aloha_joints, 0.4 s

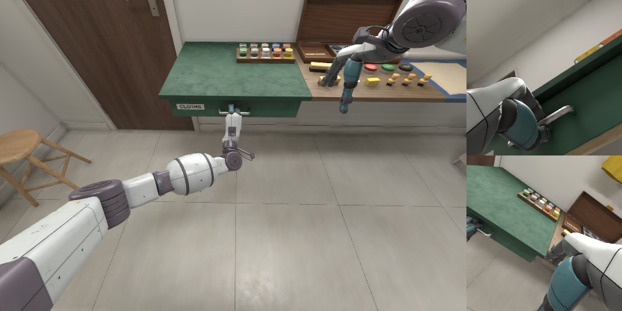R joints 136 67 -94 117 -113 71 -126, 733 -304 924, -2 0 -100, 100 0 -2, 119, tips 21 -13 152, 30 130 154, 6 130 154. L joints 82 22 -80 77 -77 -71 122, 916 3 711, 99 0 -15, -15 -1 -99, 0, tips 19 -50 152, 27 -62 154, 6 -59 152. Torso joints 280. Base. Camera 251 1 1223, 62 1 -79, 2 -100 0
[1.428, 0.386, -1.397, 1.349, -1.341, -1.238, 2.125, 0.00, 0.019, -0.050, 0.152, 0.027, -0.062, 0.154, 0.006, -0.059, 0.152, 2.371, 1.177, -1.639, 2.051, -1.971, 1.231, -2.194, 1.00, 0.021, -0.013, 0.152, 0.030, 0.130, 0.154, 0.006, 0.130, 0.154, 0.280, 0.000, 0.000, 0.000]

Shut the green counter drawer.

[1.425, 0.387, -1.394, 1.349, -1.344, -1.238, 2.125, 0.00, 0.024, -0.075, 0.141, 0.029, -0.043, 0.146, 0.006, -0.054, 0.149, 2.371, 1.176, -1.639, 2.049, -1.971, 1.230, -2.195, 1.00, 0.021, -0.013, 0.152, 0.030, 0.130, 0.154, 0.006, 0.130, 0.154, 0.280, 0.000, 0.000, 0.000]
